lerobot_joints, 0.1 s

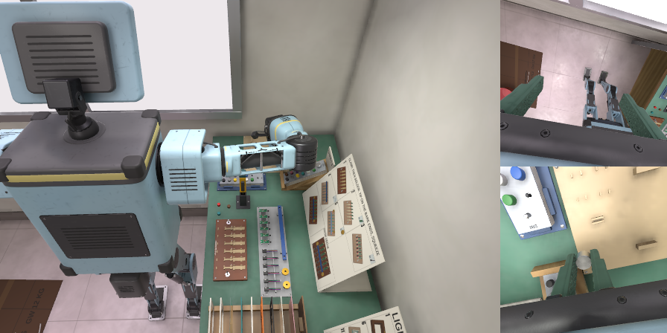R joints 75 84 -92 98 -97 64 107, 344 -535 81, 1 0 -100, 100 -1 1, 20. L joints -17 145 38 97 137 -83 36, 418 261 475, 0 0 -100, 0 -100 0, 110. Torso joints 512. Base. Camera -574 -401 1146, 63 -2 -77, -3 -100 0
{"right_j1.pos": 74.6, "right_j2.pos": 83.9, "right_j3.pos": -92.3, "right_j4.pos": 97.9, "right_j5.pos": -97.1, "right_j6.pos": 63.5, "right_j7.pos": 106.5, "right_grip.pos": 19, "left_j1.pos": -17.2, "left_j2.pos": 145.5, "left_j3.pos": 38.4, "left_j4.pos": 97.4, "left_j5.pos": 137.4, "left_j6.pos": -82.7, "left_j7.pos": 35.9, "left_grip.pos": 100, "t1.pos": 511.8, "forward.pos": 0.0, "left.pos": 0.0, "turn_left.pos": 0.0}

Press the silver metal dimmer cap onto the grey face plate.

{"right_j1.pos": 72.5, "right_j2.pos": 87.9, "right_j3.pos": -93.0, "right_j4.pos": 109.5, "right_j5.pos": -101.7, "right_j6.pos": 62.4, "right_j7.pos": 115.2, "right_grip.pos": 0, "left_j1.pos": -17.2, "left_j2.pos": 145.5, "left_j3.pos": 38.4, "left_j4.pos": 97.4, "left_j5.pos": 137.4, "left_j6.pos": -82.7, "left_j7.pos": 35.9, "left_grip.pos": 100, "t1.pos": 511.8, "forward.pos": 0.1, "left.pos": 0.0, "turn_left.pos": 0.0}
